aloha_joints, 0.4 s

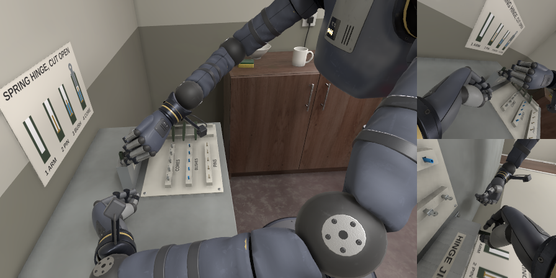R joints 47 23 -74 92 5 -31 -18, 617 39 99, 87 -1 -50, 3 100 3, 5, tips 14 32 125, 15 61 126, 7 44 69, -10 41 61, -21 40 55. L joints 44 30 -51 46 135 -63 -26, 592 139 66, -37 -86 -34, -92 40 0, 0, tips 15 -41 123, 21 -51 125, 4 -49 125, -12 -51 122, -28 -53 110. Torso joints 790. Base. Camera 436 547 499, -4 -81 -58, -100 7 -3
[0.762, 0.524, -0.889, 0.797, 2.362, -1.104, -0.457, 0.00, 0.015, -0.041, 0.123, 0.021, -0.051, 0.125, 0.004, -0.049, 0.125, -0.012, -0.051, 0.122, -0.028, -0.053, 0.110, 0.822, 0.399, -1.286, 1.606, 0.087, -0.545, -0.320, 0.05, 0.014, 0.032, 0.125, 0.015, 0.061, 0.126, 0.007, 0.044, 0.069, -0.010, 0.041, 0.061, -0.021, 0.040, 0.055, 0.790, 0.000, 0.000, 0.000]

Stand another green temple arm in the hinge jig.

[0.761, 0.524, -0.889, 0.797, 2.362, -1.103, -0.457, 0.00, 0.015, -0.044, 0.122, 0.021, -0.048, 0.124, 0.004, -0.049, 0.124, -0.012, -0.051, 0.122, -0.027, -0.054, 0.110, 0.736, 0.470, -1.205, 1.771, 0.084, -0.658, -0.208, 0.08, 0.015, 0.030, 0.124, 0.015, 0.063, 0.126, 0.007, 0.043, 0.072, -0.010, 0.041, 0.064, -0.021, 0.040, 0.058, 0.790, 0.000, 0.000, 0.000]
